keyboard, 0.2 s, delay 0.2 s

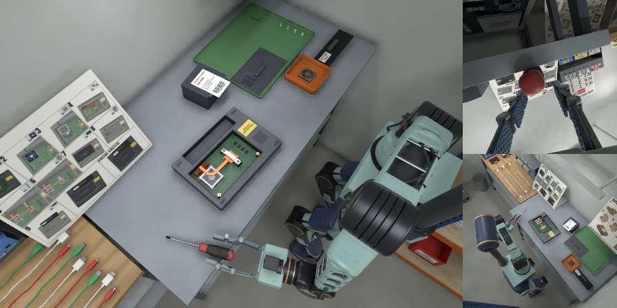R -36 834 128, -96 7 28, -28 0 -96, 52. Base. Camera 884, 0 89 45, 100 0 0

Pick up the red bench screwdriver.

> f12
